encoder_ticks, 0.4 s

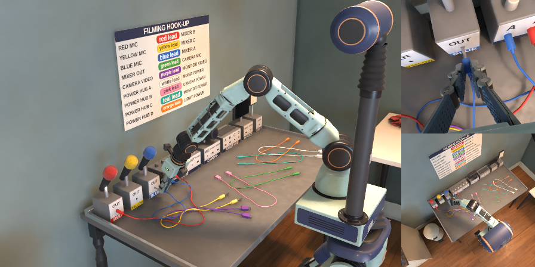R joints -23 44 1 95 -48 19 67, 656 208 57, 51 -2 -86, -1 -100 2, 12. Torso joints 333. Base. Camera -361 1251 899, 57 -73 -39, -79 -61 -3
1788,2551,2062,3131,1504,2259,2806,12,333,0,0,2048

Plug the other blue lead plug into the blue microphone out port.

1803,2564,2077,3105,1512,2271,2785,0,333,0,0,2048
